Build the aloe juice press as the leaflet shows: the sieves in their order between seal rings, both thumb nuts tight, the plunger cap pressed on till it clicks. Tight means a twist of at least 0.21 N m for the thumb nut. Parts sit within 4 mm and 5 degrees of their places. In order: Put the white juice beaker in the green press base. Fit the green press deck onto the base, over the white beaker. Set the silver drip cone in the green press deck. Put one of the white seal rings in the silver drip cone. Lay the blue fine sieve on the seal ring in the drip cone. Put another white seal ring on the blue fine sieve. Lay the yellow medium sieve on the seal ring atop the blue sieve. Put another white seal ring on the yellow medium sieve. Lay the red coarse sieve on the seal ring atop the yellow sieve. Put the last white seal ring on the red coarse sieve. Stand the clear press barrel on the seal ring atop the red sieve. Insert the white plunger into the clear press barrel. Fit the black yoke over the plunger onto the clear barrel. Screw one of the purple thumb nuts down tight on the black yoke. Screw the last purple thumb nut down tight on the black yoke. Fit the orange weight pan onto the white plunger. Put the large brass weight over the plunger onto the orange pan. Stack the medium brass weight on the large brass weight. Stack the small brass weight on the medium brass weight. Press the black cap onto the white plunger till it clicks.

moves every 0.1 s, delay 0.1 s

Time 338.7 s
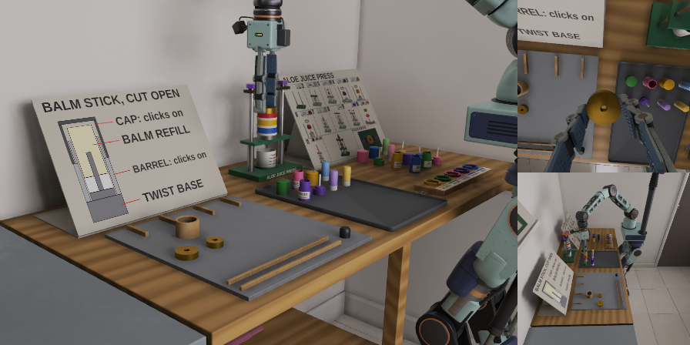C515 R508547592500600499539501592051e591452604

R501471543
R502472544
R502472545
R502472546
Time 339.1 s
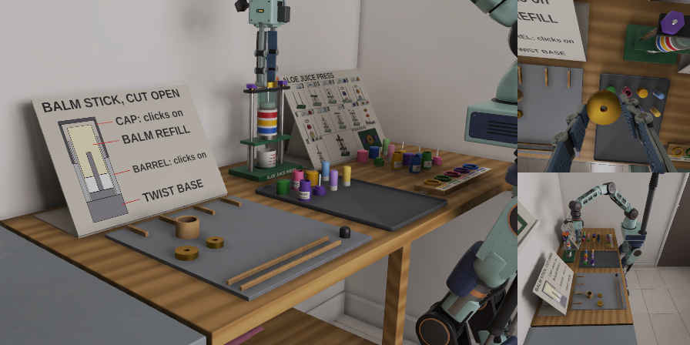C515 R509535611500600499539500592051e595450611

R501474546
R501476546
R502478546
R502479548
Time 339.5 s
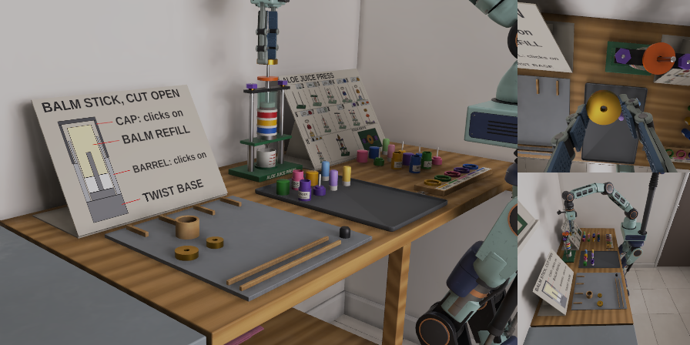C515 R510523632500600499539500592051e597451618

R501482549
R501488548
R502498542
R501508534
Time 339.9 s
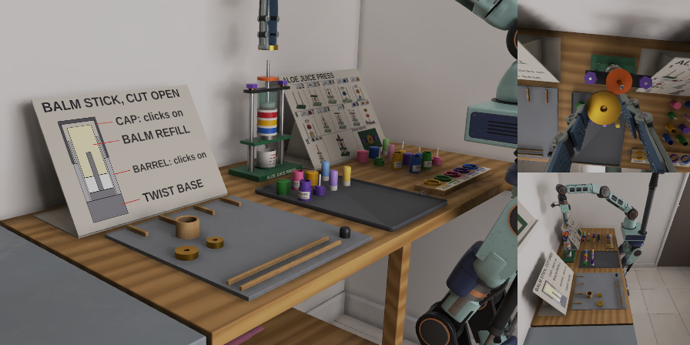C515 R510517653500600499539501592051e593459625

R500512520
R500512508
R500507501
R500501500
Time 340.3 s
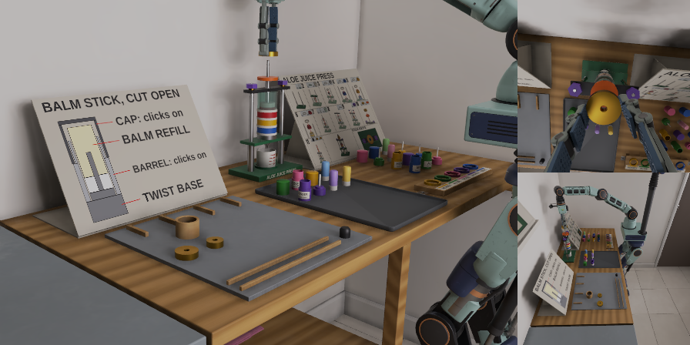C515 R511522660500600500539500592051e592464629

hold
hold
R500504500
R500509500
R500512500
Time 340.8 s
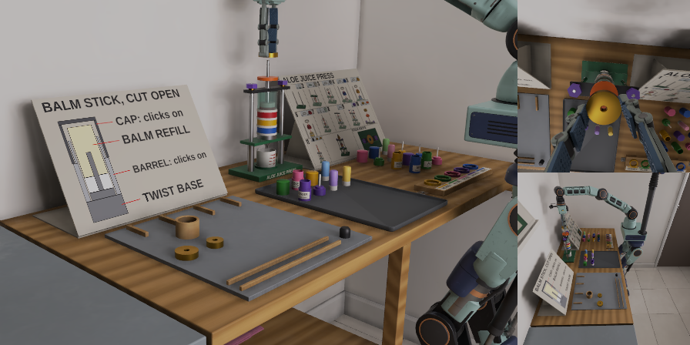C515 R511523660500600500539500592051e592464629

R501514500
R500519500
R500522500e504499506
R500518500e503501506
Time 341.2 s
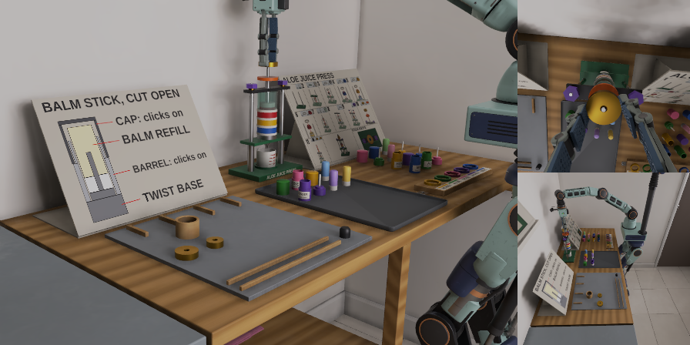C515 R511530660500600500539500592051e593463630

R500511500
R500504500
hold
R501499500
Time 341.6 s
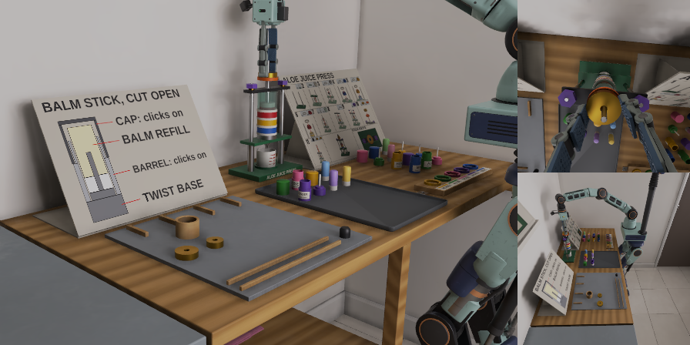C515 R510536660500600500539500592051e594463632

hold
hold
R500500500500499500515
R500500500500499500510
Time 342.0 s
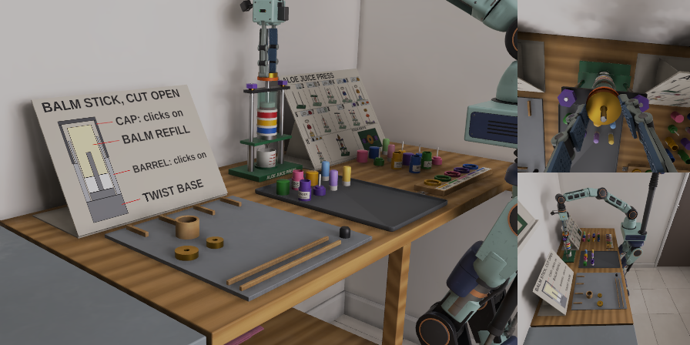C515 R511536660500600500539500592051e594463632

hold
hold
R500499500
R500489500
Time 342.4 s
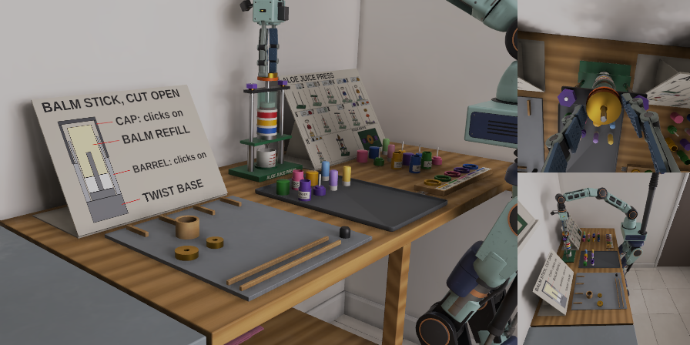C515 R511536660500600500538500593061e594463632

R500477499
R499467495
R498462489
R495471477
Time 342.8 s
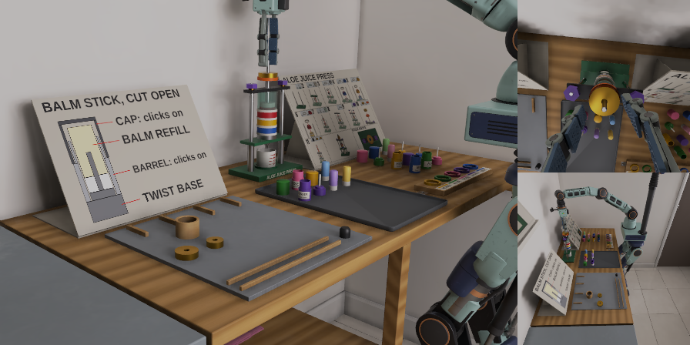C515 R510527659500600500538500593061e593463630

R492484466
R489501458
R488513454500500500495
R488521455
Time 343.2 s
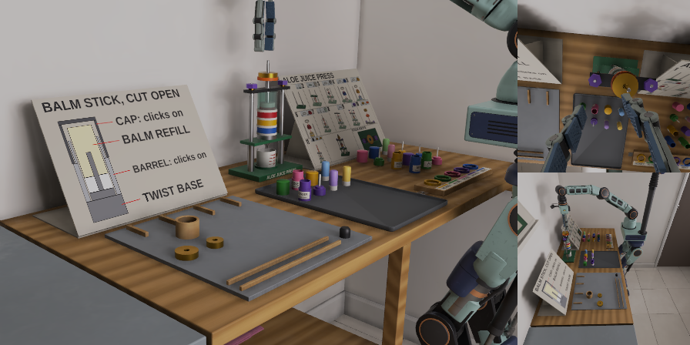C515 R507519646500600500538500593061e591460623

R489525457
R489529459
R490530461
R491532462
